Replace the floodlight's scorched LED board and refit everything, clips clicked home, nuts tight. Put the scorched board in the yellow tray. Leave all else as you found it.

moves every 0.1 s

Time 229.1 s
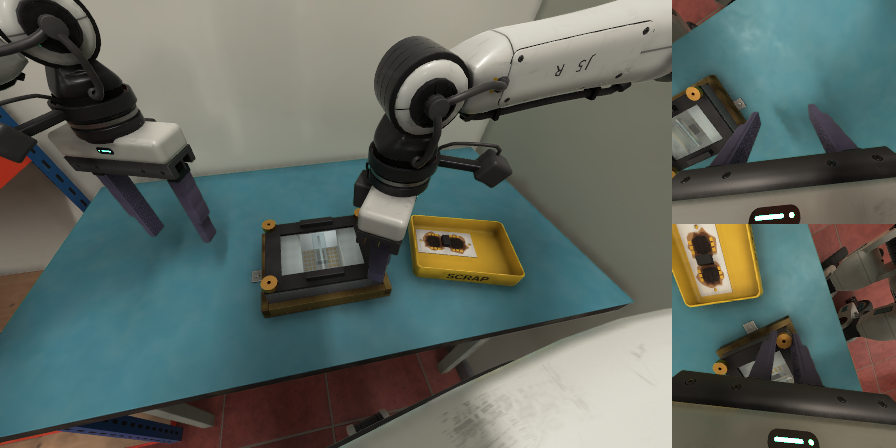C547 R519587308500600500453500412023e593508313 L441577318500600500401500514080e395520259

R500500500500546500500
R500500500500544500500e499492497
R500500500500542500500
R500500500500540500500
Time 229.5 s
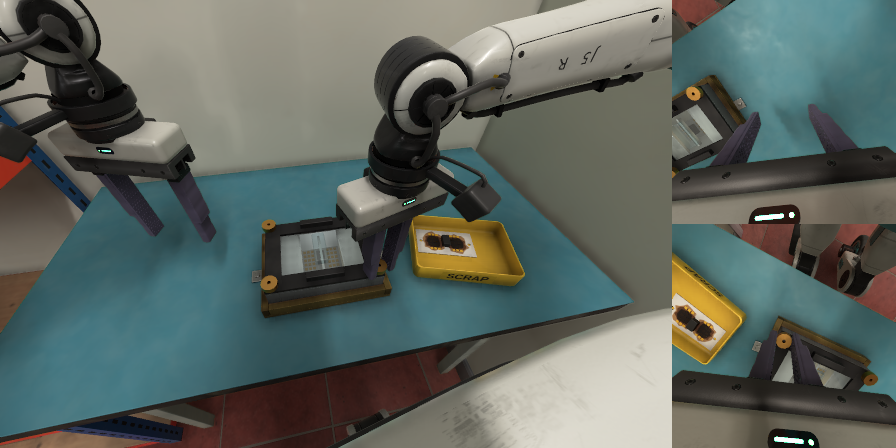C547 R519587308500600500408500460023e593505312 L441577318500600500401500514080e395520260

R500500500500538500500
R500500500500537500500e499492496
R500500500500536500500
R500500500500535500500
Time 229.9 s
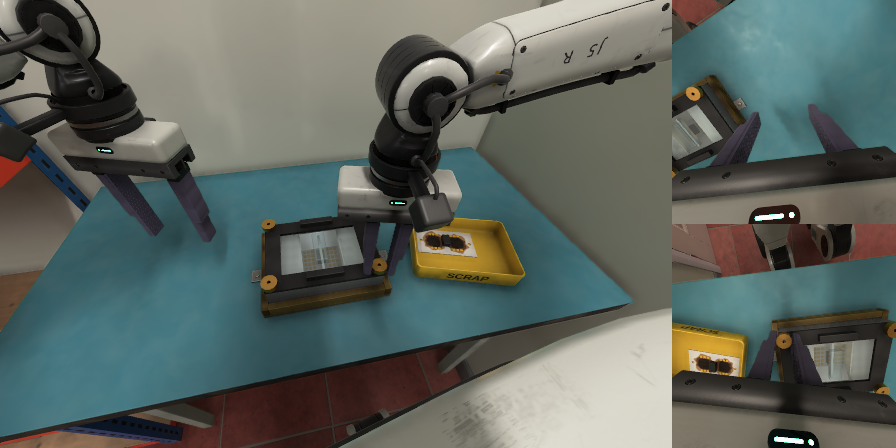C547 R519586308500600500401500514024e593502311 L441577318500600500401500514080e395519259

R500500500500534500500
R500500500500533500500
R500500500500533500500
R500500500500532500500e497491497
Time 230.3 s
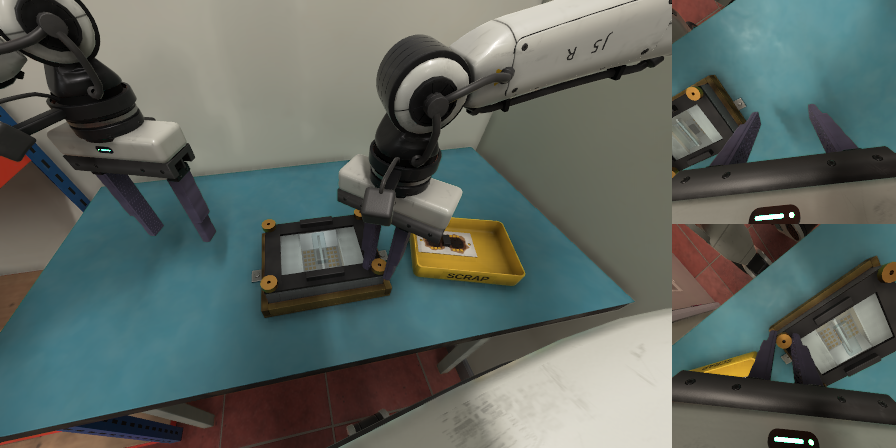C547 R519586308500600500419500559024e592501310 L441577318500600500401500514080e395519259

R500500500500529499500
R500500500500518499500
R500500500500507500500
hold
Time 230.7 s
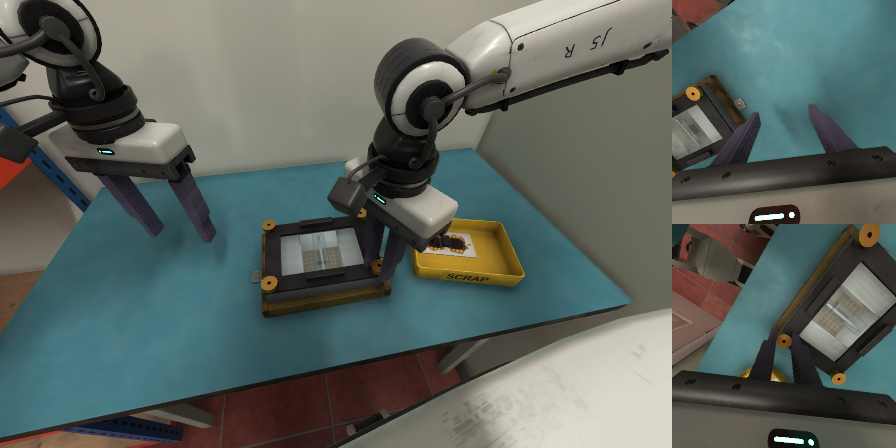C547 R519587308500600500438500578023e591498309 L441578318500600500401500514080e395520259

hold
R500500500500501500513
hold
hold
hold
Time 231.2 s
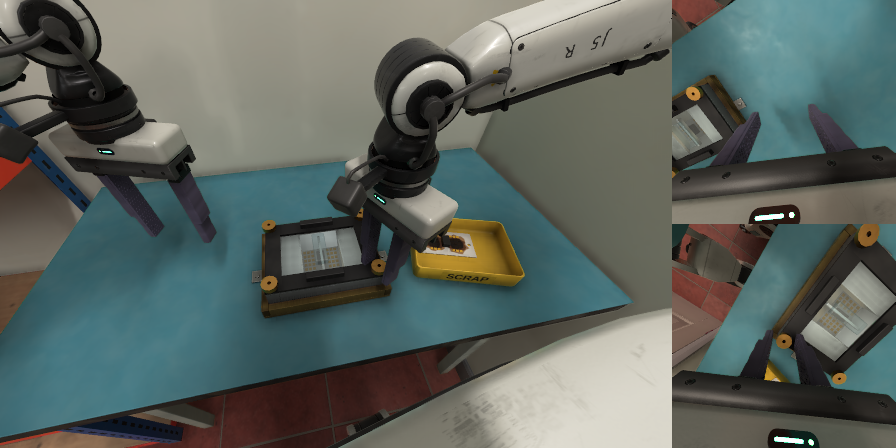C547 R519587308500600500439500579036e591498309 L441577318500600500401500514080e395520259

hold
hold
R500496500
R500489500
R505484505
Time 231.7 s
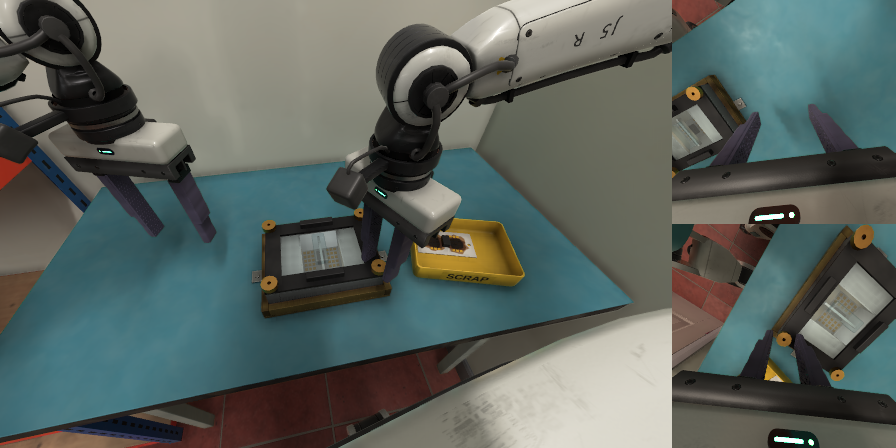C547 R519584308500600500439500579036e592498308 L441577318500600500401500514080e395520259

R512483514
R520486523500500500540 L500500500
R527490530500500500540
R531495533500500500540
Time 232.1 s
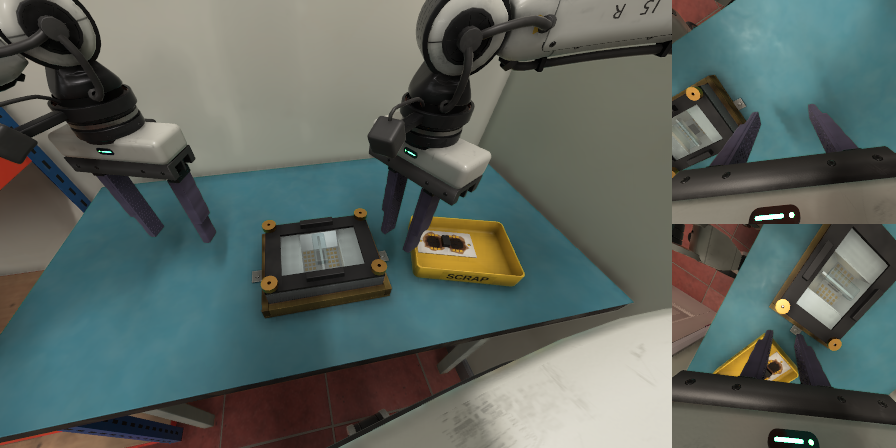C547 R529578319500600500439500579036e601501305 L441577318500600500401500514080e395520259

R532498535500500500540
R531499535500500499540e517512492
R530499534501500499525e514513494
R525499529e511516498
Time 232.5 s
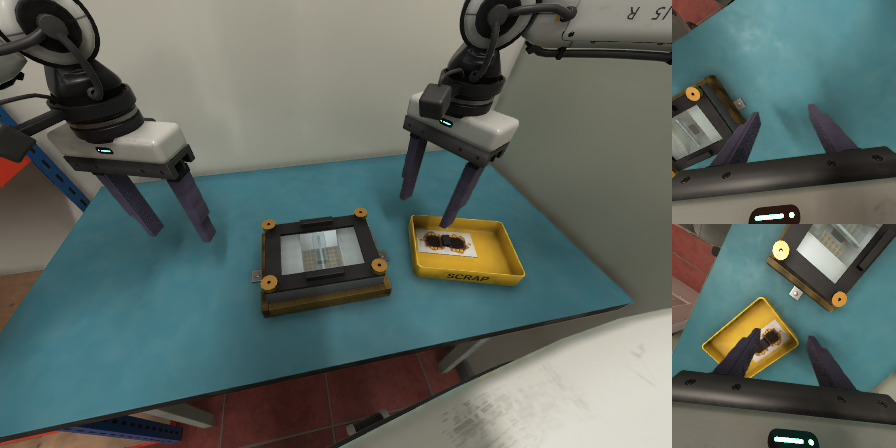C547 R541577332499600500439500579076e610508301 L441577318500600500401500514080e395520259

R519500521
R512500512
R505499505
hold
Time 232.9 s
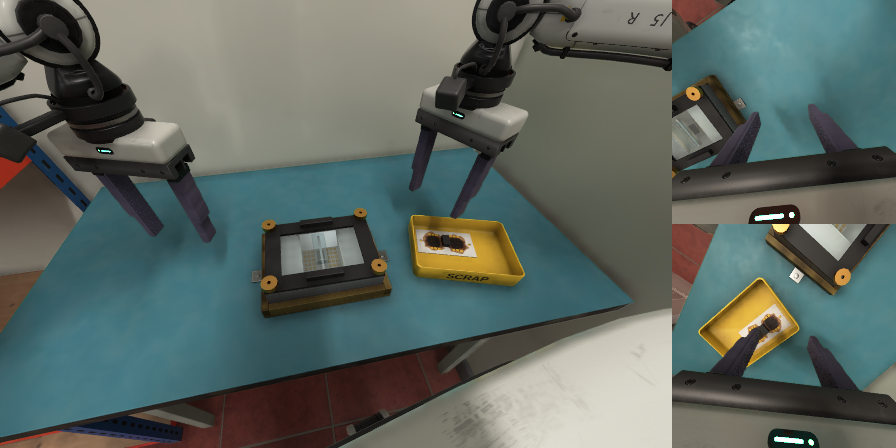C547 R547577338500600500439500579080e612512301 L441577318500600500401500514080e395520259

hold
hold
hold
hold
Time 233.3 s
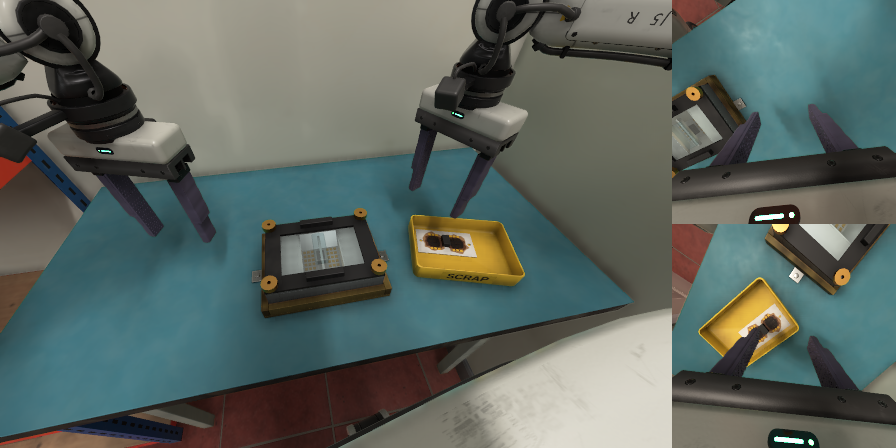C547 R547577338500600500439500579080e612511301 L441577318500600500401500514080e395520259

hold
hold
hold
hold
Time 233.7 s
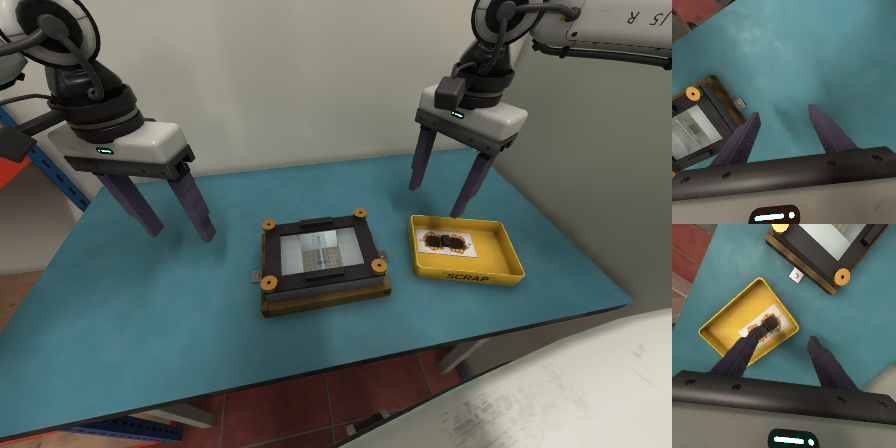C547 R547577338500600500439500579080e612511301 L441577318500600500401500514080e395520259

done
